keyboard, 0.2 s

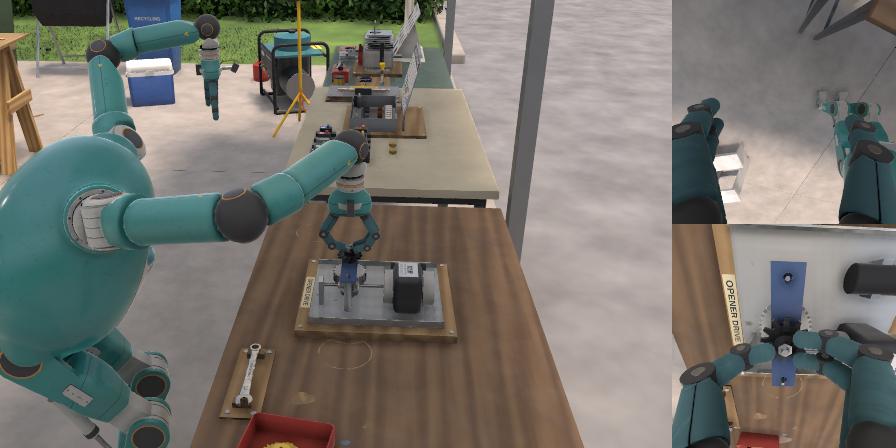R 28 703 1321, 0 100 0, 100 0 2, 16, tips 0 -17 130, 12 16 131, -12 16 130. L -364 591 2012, 0 100 0, 23 0 -97, 126, tips 0 75 145, 12 -74 147, -12 -74 147. Base. Camera 829, 0 44 90, 100 0 0

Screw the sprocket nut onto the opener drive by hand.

R> s1 q26 x2 thumb 0 2 0 middle 0 -2 0
